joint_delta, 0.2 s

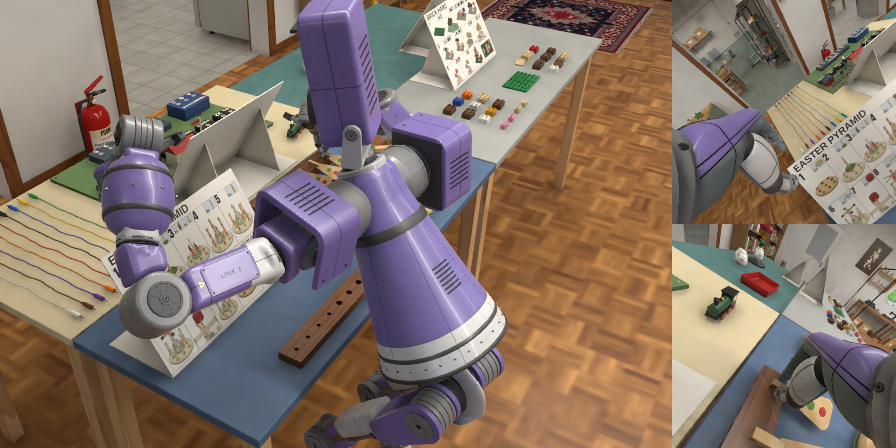R joints 114 40 -112 46 61 -66 104, 650 -487 47, 9 -4 -100, 17 -98 5, 0, tips 15 35 124, 16 55 126, 6 43 72, -10 40 64. L joints 41 91 34 123 94 -97 35, 383 358 389, 0 0 -100, -100 -4 0, 24, tips 15 -19 124, 15 -75 126, 6 -43 74, -10 -40 66. Torso joints 374. Base. Camera -684 946 1167, 54 -61 -58, -74 -67 0

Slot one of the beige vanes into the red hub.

R519517503530495484498500t501514495i502487494m500500497r500500497 L500499500501500499500499i500500499m500500500r500500500
